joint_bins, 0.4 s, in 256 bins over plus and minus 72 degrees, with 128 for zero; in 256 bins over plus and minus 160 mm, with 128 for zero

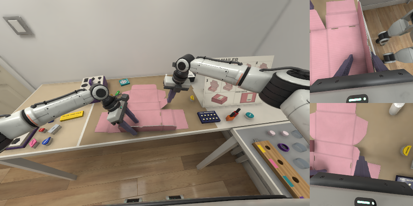R joints 85 25 -92 71 88 -73 47, 592 -118 867, 14 15 -98, -1 -99 -15, 0. L joints 64 40 -76 94 93 -72 -43, 442 86 822, -12 -44 -89, -99 5 11, 68. Torso joints 351. Base. Head -3 47. Camera 145 -5 1321, 69 -4 -73, -5 -100 0

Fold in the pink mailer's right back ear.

126 112 129 118 125 128 135 0 128 128 128 128 128 128 128 139 128 128 128 128 128 128
